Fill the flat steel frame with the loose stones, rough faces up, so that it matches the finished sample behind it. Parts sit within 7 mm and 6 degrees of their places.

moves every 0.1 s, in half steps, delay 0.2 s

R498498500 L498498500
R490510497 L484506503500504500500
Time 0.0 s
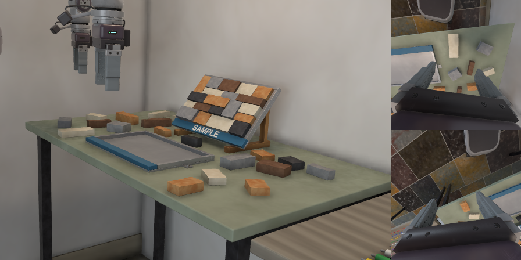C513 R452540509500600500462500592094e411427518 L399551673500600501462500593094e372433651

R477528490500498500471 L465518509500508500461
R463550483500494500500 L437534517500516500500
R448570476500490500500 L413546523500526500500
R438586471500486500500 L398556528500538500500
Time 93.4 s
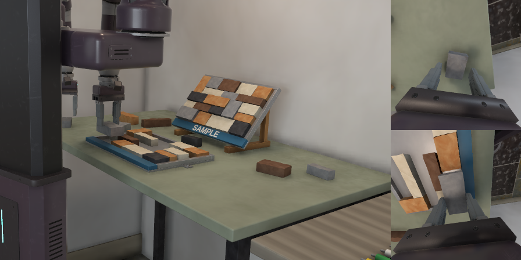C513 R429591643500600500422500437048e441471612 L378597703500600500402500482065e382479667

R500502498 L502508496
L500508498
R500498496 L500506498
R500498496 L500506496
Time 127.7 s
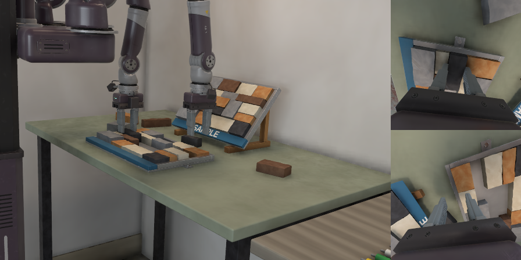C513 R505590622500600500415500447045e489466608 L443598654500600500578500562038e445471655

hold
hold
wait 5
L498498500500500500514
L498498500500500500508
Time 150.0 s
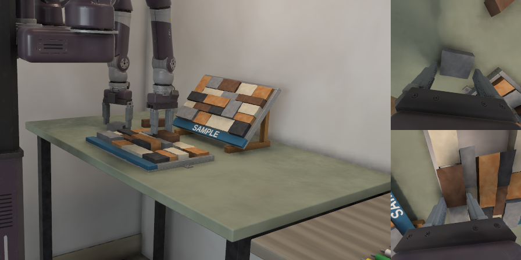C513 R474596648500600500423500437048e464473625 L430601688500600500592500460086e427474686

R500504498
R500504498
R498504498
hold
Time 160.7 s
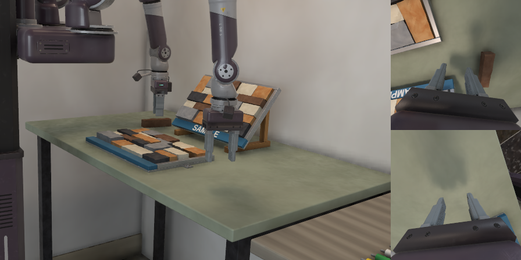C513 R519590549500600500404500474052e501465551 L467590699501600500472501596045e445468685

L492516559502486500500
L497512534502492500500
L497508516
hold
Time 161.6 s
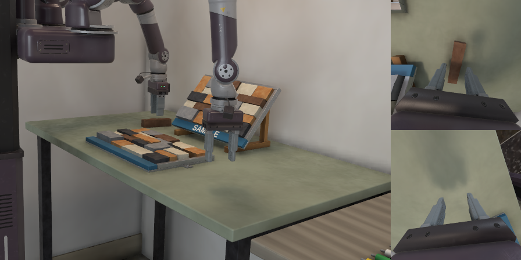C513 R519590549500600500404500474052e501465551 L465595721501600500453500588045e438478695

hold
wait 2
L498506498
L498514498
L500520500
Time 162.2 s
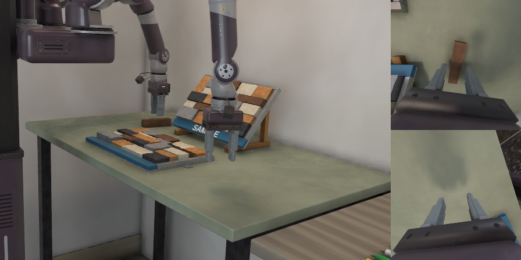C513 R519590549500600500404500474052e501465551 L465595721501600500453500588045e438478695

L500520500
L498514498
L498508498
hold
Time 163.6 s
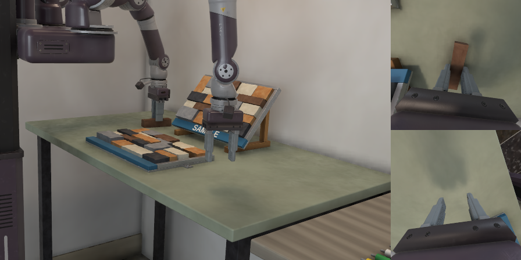C513 R519590549500600500404500474052e501465551 L465601721500600500453500588028e439484695

hold
L494474494
L487450483500502500500
L470438452500508500500
L452438419500516500500
L450446392500524502500
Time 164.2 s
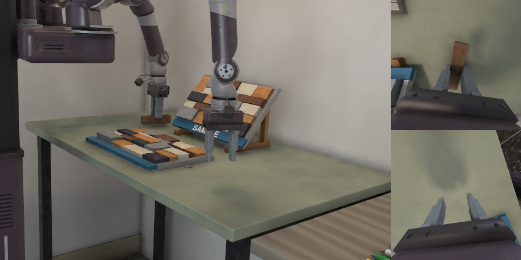C513 R519590550500600500404500474052e501465551 L464596719501600500454500589028e439478694

L458462373498532502500
L477478363498542502500
L497490362498548502500
L522496364498554502500
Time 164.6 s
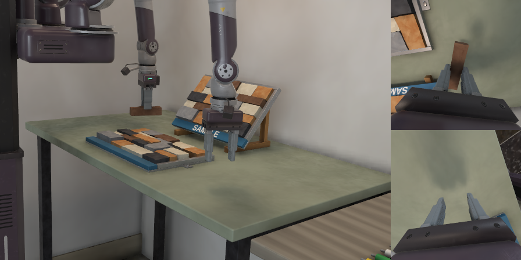C513 R518590549500600500404500474052e501465551 L455585697501600501470499595028e441459686

L540498367500558500500
L554498369500560500500
L564498373500558500500
L571498378500556500500
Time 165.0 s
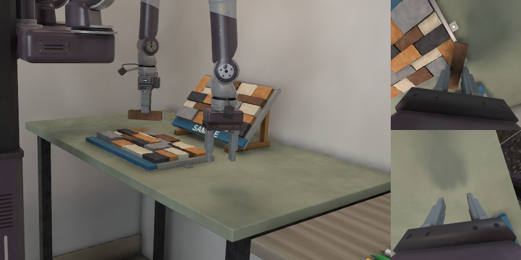C513 R519590549500600500404500474052e501465551 L461583663501600500516500599028e455457658

L575498378500556498500
L577500376498552498500
L573502378498548498500
L561506385498540498500
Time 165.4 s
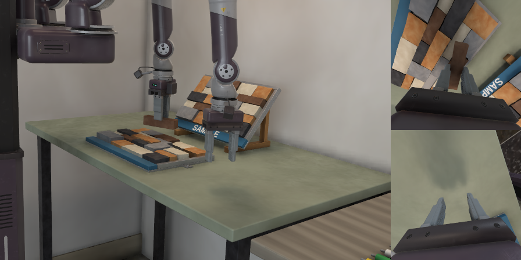C513 R519590549500600500404500474052e501465551 L475584640500600501551499586028e458458639

L546512398498530498500
L526516426498520498500
L514518453498512498500
L506512475
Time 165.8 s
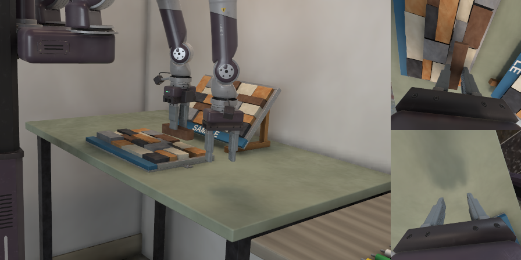C513 R519590549500600500404500474052e501465551 L489586615500600501575500567028e459465621

L501504492
L498500498
hold
hold
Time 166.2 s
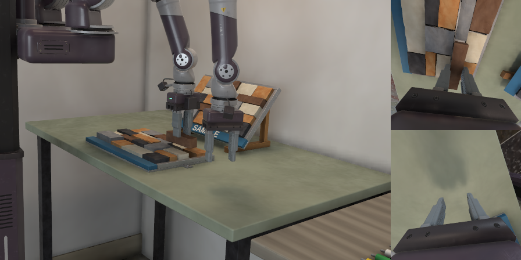C513 R519590549500600500404500474052e501465551 L491589608501600500578500563028e459470617

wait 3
L496496502
hold
hold
L498498502
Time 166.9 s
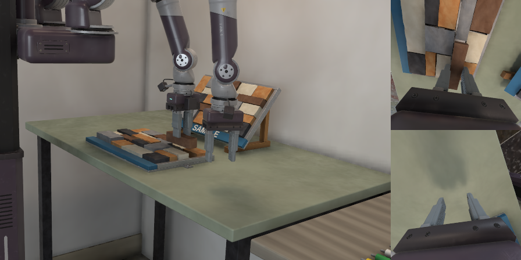C513 R519590549500600500404500474052e501465551 L491589608501600500578500563028e459470617

L498500502
L498504500500500498500
L498506500
L496504500
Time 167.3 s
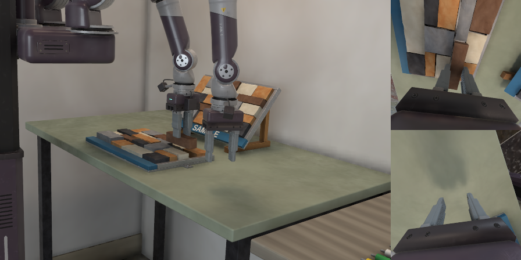C513 R519590549500600500404500474052e501465551 L491590608501600500578500563028e459470617

L496502500
L498504500
L498506502
L496504502
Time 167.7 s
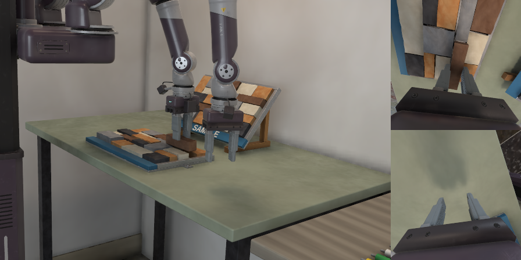C513 R519590549500600500404500474052e501465551 L491592608501600500578499563028e460472617

L496502500
L496498498
L494496498
L496498498
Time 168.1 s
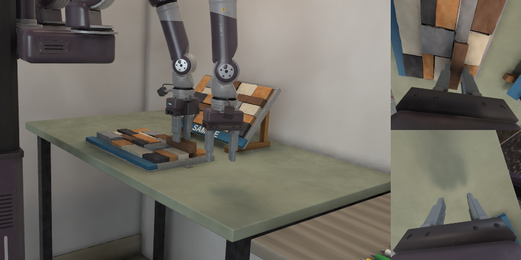C513 R519590549500600500404500474052e501465551 L491593608501600500578499563028e460473617

L498502500
L498504500
L498504500
L498504500
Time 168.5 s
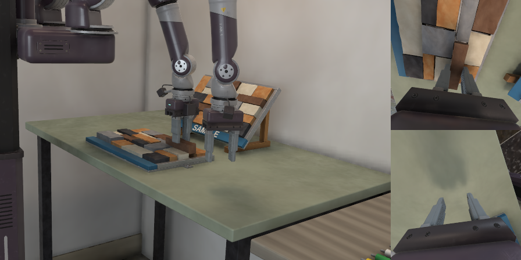C513 R519590549500600500404500474052e501465551 L491594608501600500578499563028e460474617

L496506502
L496506502
L496506500
L498504500
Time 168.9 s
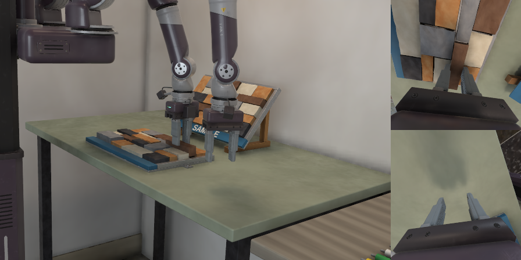C513 R519590549500600500404500474052e501465551 L491596608501600500578499563028e460475617

L500504498
L500504498
L498502498
hold
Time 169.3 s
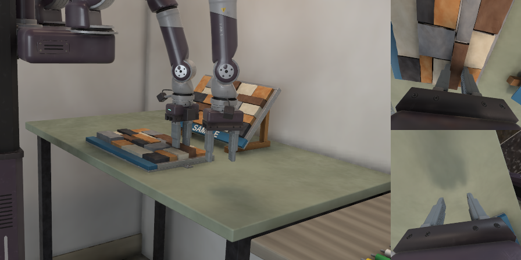C513 R519590549500600500404500474052e501465551 L491598608501600500578499563028e460477617

hold
L498498502500500500514
L498498502500500500508
hold
L496498500
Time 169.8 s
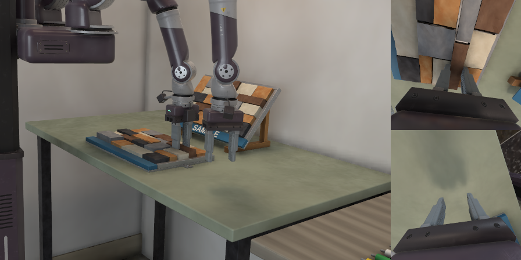C513 R519590549500600500404500474052e501465551 L491598608501600500578499563042e460478616

L496496500
L492482507
L485464515500500500540
L469454537500500500540
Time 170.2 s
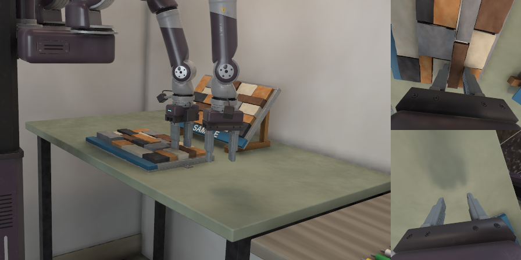C513 R519590549500600500404500474052e501465551 L491598608501600500578499563036e460478616

L450452560500500500540
L438454577500500500540
L428456586500500502540
L423460590500500502540
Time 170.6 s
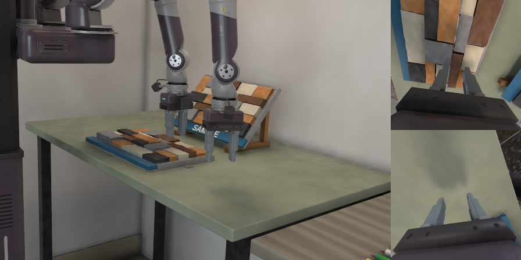C513 R519590549500600500404500474052e501465551 L485589616502600499578499563036e459466621

L423466590502500502530
L423468592
L423468592
L430470582
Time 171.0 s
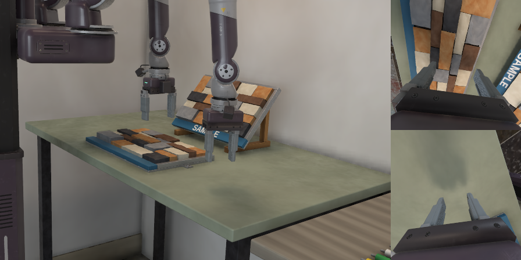C513 R519590549500600500404500474052e501465551 L469580635502600500578499563094e456454636

L439474573
L454480556
L471488534
L481494517
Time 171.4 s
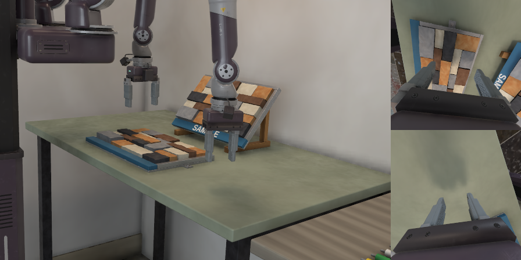C513 R519590549500600500404500474052e501465551 L454574653502600500578499563094e450447653

L491496509
hold
hold
hold
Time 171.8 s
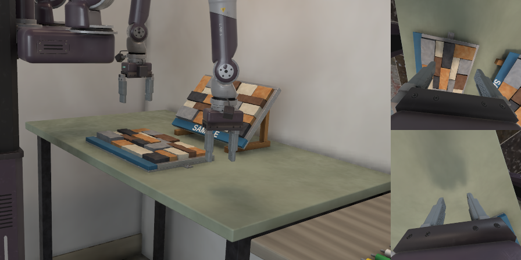C513 R519590549500600500404500474052e501465551 L450572658501600500578499563094e447445658

hold
hold
hold
hold
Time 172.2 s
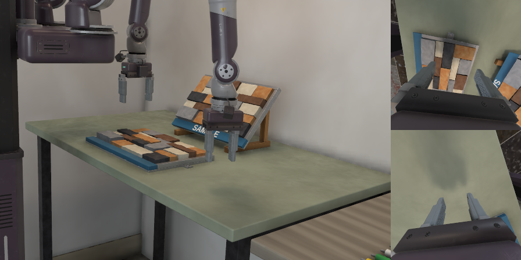C513 R519590549500600500404500474052e501465551 L450572658501600500578499563094e447445658

hold
hold
hold
hold
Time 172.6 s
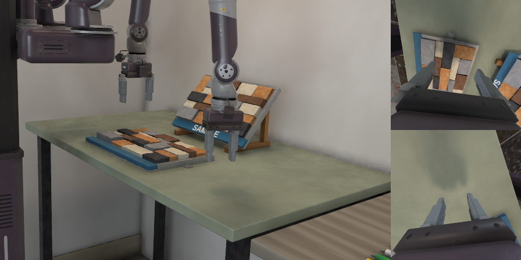C513 R519590549500600500404500474052e501465551 L450572658501600500578499563094e447445658

hold
hold
hold
hold
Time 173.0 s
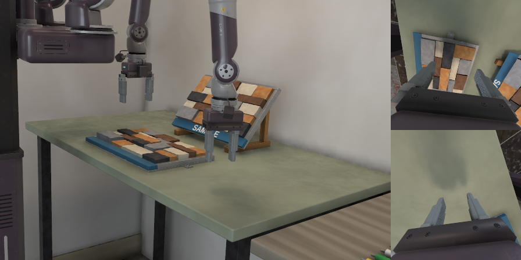C513 R519590549500600500404500474052e501465551 L450572658501600500578499563094e447445658

done
